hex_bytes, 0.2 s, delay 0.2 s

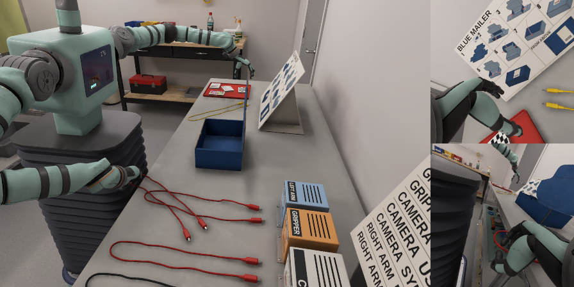R -269 547 675, -22 91 36, 67 -13 73, 5, tips 14 26 90, 15 52 92, 6 37 63. L 153 402 1392, 1 100 -1, -100 1 6, 67, tips 12 1 105, 18 -79 105, 3 -79 106. Base. Camera 532, 0 50 86, 100 -1 0

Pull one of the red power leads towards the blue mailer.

800800800800800800FFF80182B8018057D880280080080080080080080080080029E800800800800800800800800800800800800
